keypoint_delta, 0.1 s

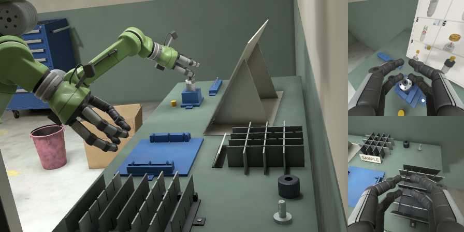R -152 301 807, 71 71 -2, -2 0 -100, 17, tips 18 -16 146, 18 17 146, -18 17 146, -18 -17 146. L 25 336 1500, 76 53 37, 35 16 -93, 8, tips 18 12 147, 18 -12 147, -18 -12 146, -18 13 146. Base. Camera 469, -4 32 95, 99 12 0

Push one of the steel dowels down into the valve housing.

R501500500500501505500501496t500500500i500500500m500500500r500500500 L501504501501501495498500503t500500500i500500500m500500501r500500500 B500500500
